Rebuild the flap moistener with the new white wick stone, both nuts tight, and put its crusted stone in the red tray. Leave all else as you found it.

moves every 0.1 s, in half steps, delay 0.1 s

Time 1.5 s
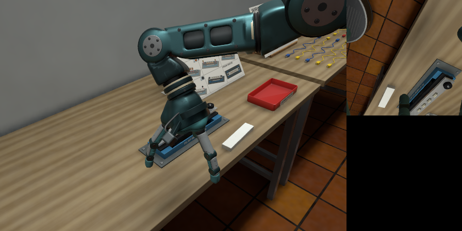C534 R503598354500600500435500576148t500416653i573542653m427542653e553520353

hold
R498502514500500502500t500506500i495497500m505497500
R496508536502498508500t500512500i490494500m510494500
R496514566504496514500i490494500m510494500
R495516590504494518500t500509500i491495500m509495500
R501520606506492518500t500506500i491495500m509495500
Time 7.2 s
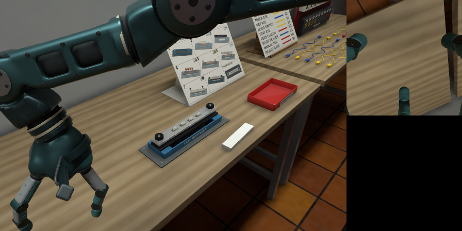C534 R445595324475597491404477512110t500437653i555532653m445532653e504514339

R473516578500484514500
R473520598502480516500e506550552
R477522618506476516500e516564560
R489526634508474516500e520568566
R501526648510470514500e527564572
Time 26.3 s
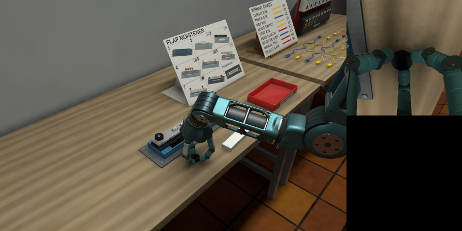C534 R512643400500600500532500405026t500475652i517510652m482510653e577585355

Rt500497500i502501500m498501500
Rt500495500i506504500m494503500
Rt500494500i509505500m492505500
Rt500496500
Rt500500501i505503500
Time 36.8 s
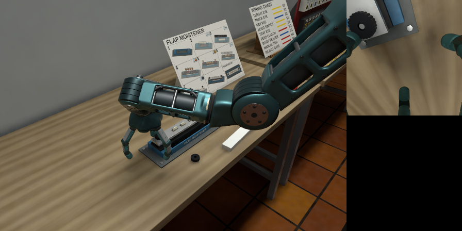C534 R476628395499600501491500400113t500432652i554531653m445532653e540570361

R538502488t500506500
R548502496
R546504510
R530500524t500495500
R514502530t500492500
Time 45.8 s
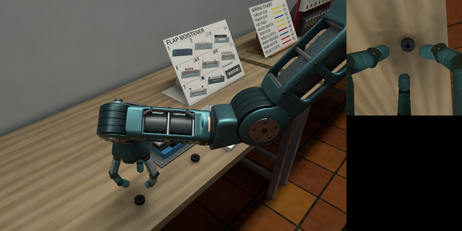C534 R473623368500600500492500400055t500464652i531518653m469518653e538570351

R543500598500510498500
R547504602500510498500m498501500
R547502602500508498500
R547502600500508498500
R545504598500508498500
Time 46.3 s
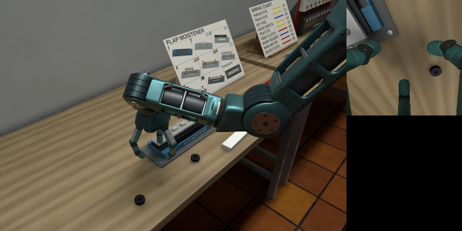C534 R485623394501600499484499401072t500455652i538522652m461522652e545573362

R547504598500510498500
R547504600500510500500
R545502600500510500500
R545502600500508498500
R545502598500508498500
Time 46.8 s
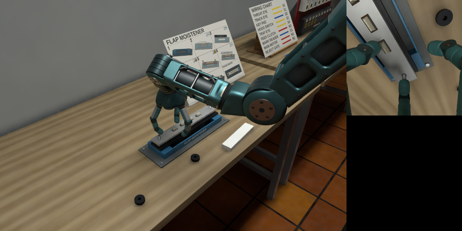C534 R496624419502600497476498403072t500455652i538522652m461522652e548573371

R541502588500508498500
R526502554
R508500520502502500500
R500500500
hold
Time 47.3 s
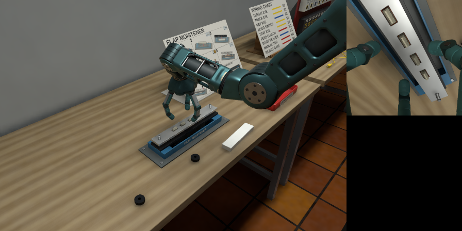C534 R504625437503600496471497404072t500455652i538522652m461522652e549570381

hold
hold
R500524500
R500546498
R500552496
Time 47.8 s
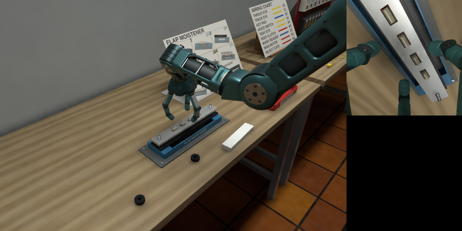C534 R504628436503600497471498404072t500455652i538522652m461522652e549570380

R500548496
R502536498
R502524500
R502514500
hold
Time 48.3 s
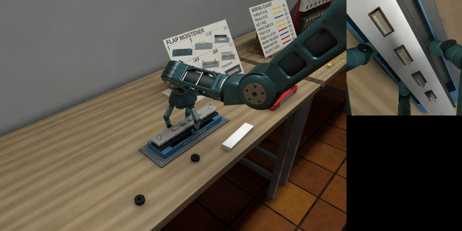C534 R504637436503600497471498404072t500456652i538522652m461522652e549570380

hold
Rm502499500
Rm507496500
Rm510494500
Rm510494500
Rt500501500i499499500m502499499
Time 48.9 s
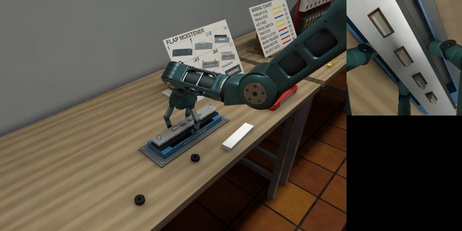C534 R504637436503600497470498404071t500456652i538522652m463521653e549570380

Rt500507499i491495498m508495497
Rt500513498i483490496m516491495
Rt500516496i479488494m521488493
Rt500514497
hold
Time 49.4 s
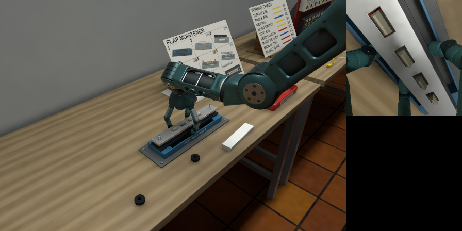C534 R504638436503600497471498404064t500461651i538522652m467519652e549570380

hold
R502498498
R500494500
R500482500
R500466500
R500454500t500509497m515491495
R502450500
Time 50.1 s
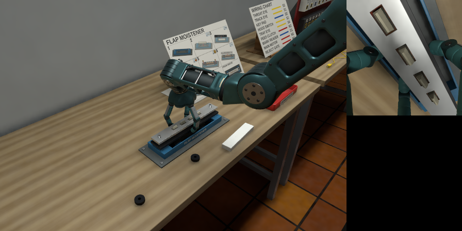C534 R504635436503600497471498404061t500464651i539523652m469518651e549570380

R502452500
R500454498
R500470498
R500486500
hold
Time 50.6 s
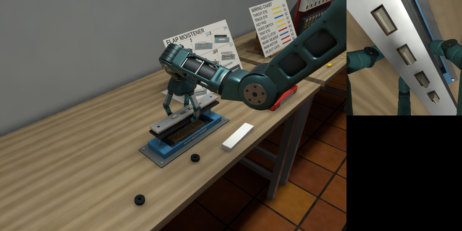C534 R504624436503600497471498404060t500465651i539523652m470518651e549570380

hold
R492496472
R482496444
R481496428500500498500
R479496428
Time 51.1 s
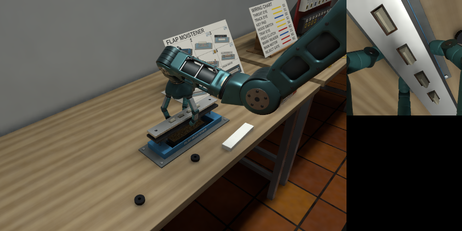C534 R502624429503600497471498404060t500465651i539523653m470517651e549571377

R479498428
R479496430500498500500
R480498432
R480502432
R482506434
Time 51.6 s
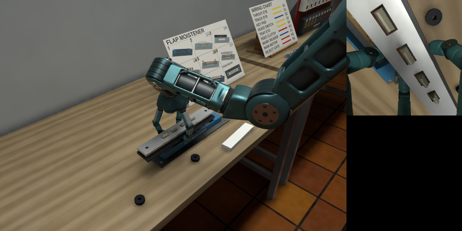C534 R495625408503600498472499404060t500465651i539523653m470517651e549574366

R482510436
R482518442
R482524444
R484528446
R486528448
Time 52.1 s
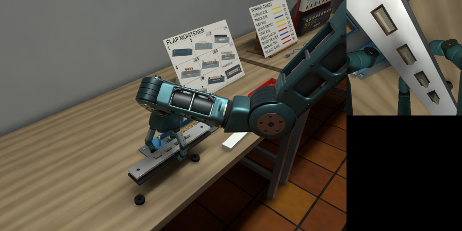C534 R491631392503600498472499404060t500465651i540523653m470517651e548575360

R488528454
R488528462
R492524476
R496522488
R500520496
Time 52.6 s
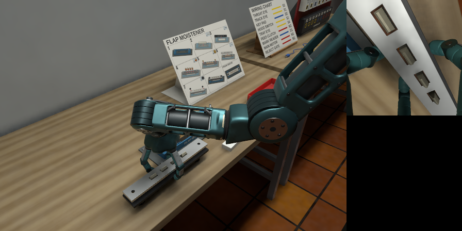C534 R488638384503600498472499404060t500465651i540523653m470517651e546575357

R500520500t500506499i483490496m511494497
R502512500t500502499i494497499m504498499
Rt500499500i501500500m499500500
Rt500498500m499501500
Rt500498500i501501500m498501500
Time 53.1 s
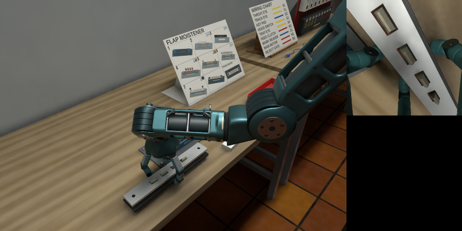C534 R488641383503600498472499404064t500464651i542524653m469518652e546574357

Rt500497500i501501500m498501500
Rt500492500i504502500m493504500
Rt500484501i509505500m485508500
Ri507504500m484509500
Rt500492501i503502499m491505500
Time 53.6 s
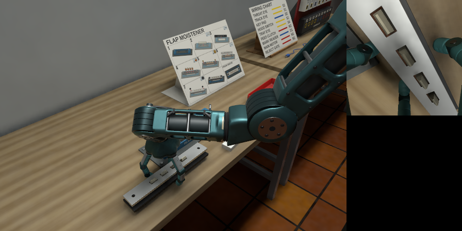C534 R488642383503600497472499404088t500449652i548528653m456525652e546574357

Ri498499500m498501501
Ri497498500
Ri497498500
hold
hold
R498474500
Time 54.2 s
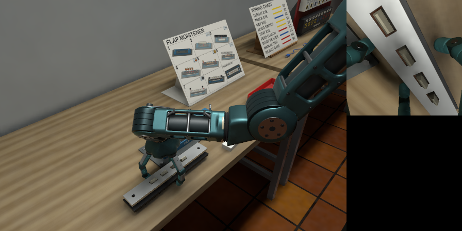C534 R488642383503600498472499404089t500447652i546526652m454526653e546574357

R500448502
R504442512
R512448526t500503500i497499500m502499499
R522464552t500509500i493496500m507496499
R531478578t500512500i490494500m510494500
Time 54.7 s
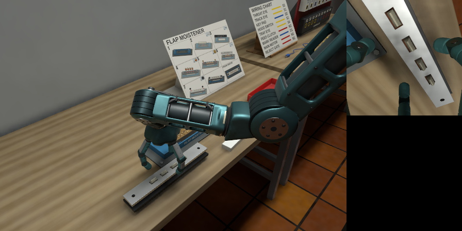C534 R489630386503600498472499404087t500448652i545526652m455526653e547575358

R537488592t500512500i490494500m510494500
R539490596500502500500t500511500i490494500m510494500
R535496596t500502500i497498500m503499500
R531504596t500507499i491495498m509495498
R527514596500500500500t500502500i497498500m503498500
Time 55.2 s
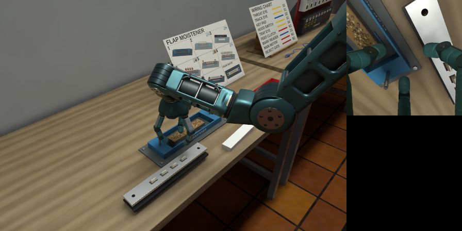C534 R499627412503600497471498404058t500463652i532519652m467519652e551575369

R521520596t500504499i495497499m505497499
R517522588t500509498i489494497m511494497
R515520574t500501500i498499500m502499500
R510512542t500498501i503502501m497502501
Rt500495502
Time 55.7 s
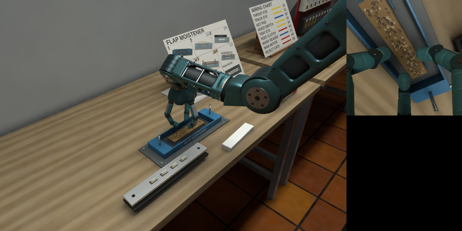C534 R505632435503600496471497404039t500470651i523514651m476514650e549570380

R500500498
hold
R500504500
R500518500
R500532500
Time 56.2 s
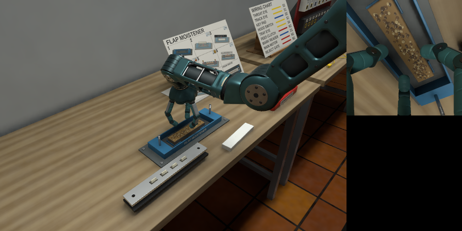C534 R505633436503600497471498404051t500466653i529517652m471517652e549570380

R500534500
R500528500
R498520500
R498514502
R496512502
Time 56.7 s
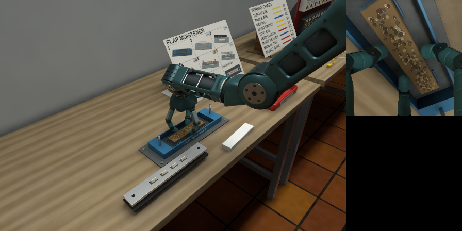C534 R505640436503600497471498404051t500466653i529517652m470517652e548569381

R498512504i500500501m500500501
R498512504t500506500i501501501m503498501
Rt500511500m508495501
Rt500512500m510494500
R500512502t500499500m510494500
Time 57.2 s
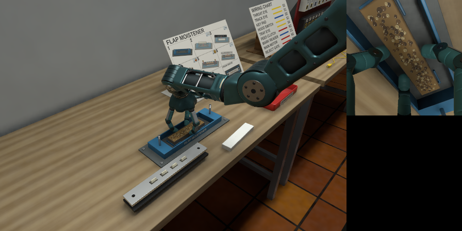C534 R504640436502600497472497404045t500472653i531518653m474515653e548569381

Rt500502498i494496498m502499498
Rt500506497i486492496m505497497
Rt500512495i483490494m511493493
Rt500511496i483490494m512493494
hold
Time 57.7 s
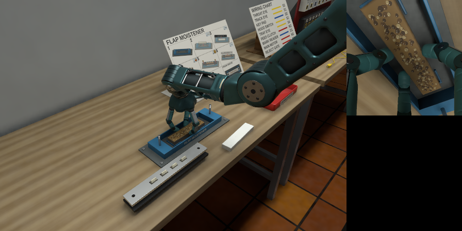C534 R504640436502600497471497404040t500476652i531518652m478513652e548569381

hold
R502506500
R502502500i482490494m510495496
R502498500
R502490500
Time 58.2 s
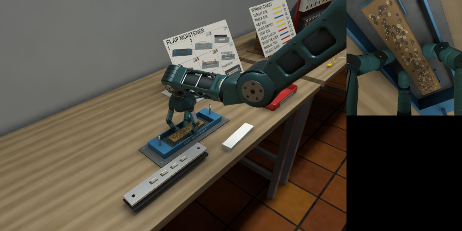C534 R504640436503600497471497404038t500477651i531518653m480512651e548569381

R502470500
R500448500502502500500i481490493m510496496
R500438500i481491493m510496496
R500440500
R500464500
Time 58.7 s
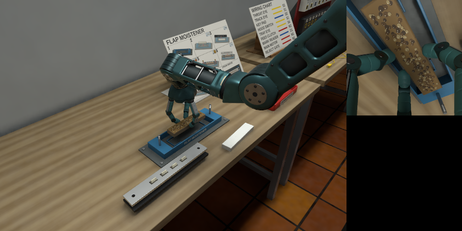C534 R504628436503600498470499405037t500478651i531518653m481511650e549570380

R500488500
hold
hold
R494476514498478498500
R486452528498456498500
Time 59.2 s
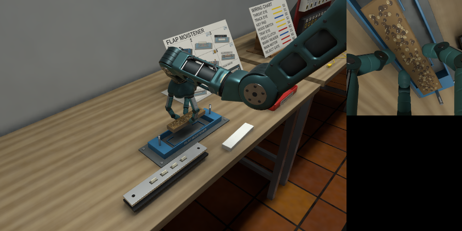C534 R504625437504600497476498403037t500478651i531518653m481511650e549570381

R482440536500448500500
R486446532500452500500
R492466520500470500500
hold
hold
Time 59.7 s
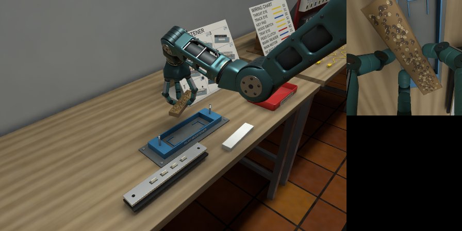C534 R501614444505600498509498400037t500478651i531518653m481511650e548567384

R500498498500500500500
hold
hold
B500500499
R500500500 B500500494
B500500483
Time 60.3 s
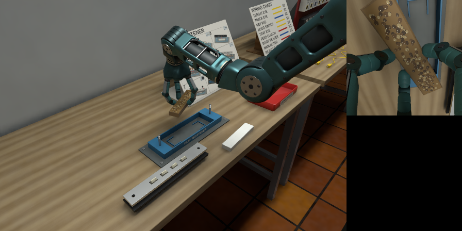C534 R501614444505600498509498400037t500478651i531518653m481511650e548568385

B500500471
R502498502 B500500459
B501500449
B501500440
R502500502 B500500433
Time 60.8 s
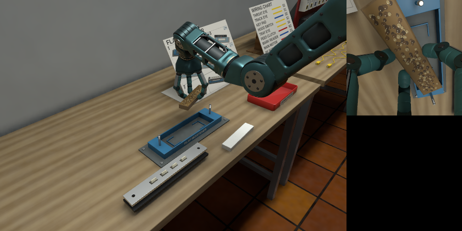C534 R516614458505600497495498400037t500478651i531518653m481511650e556567394

B500500427
B501500424
B501500422
B501500421
B501500424
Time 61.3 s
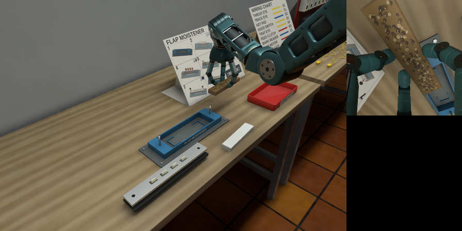C534 R547614477504600496470498405037t500478651i531518653m481511650e568567404

B501500428
B501500433
B501500440
B501501449
R498498498 B501501460
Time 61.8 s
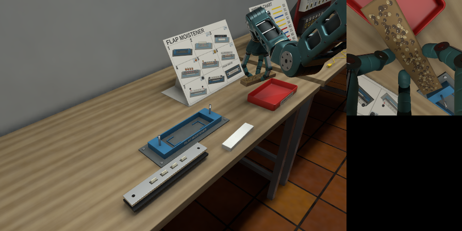C534 R584615488503600495446497416037t500478651i531518653m481511650e585567412

B501501471
R496498500 B501501483
R496498500
hold
hold
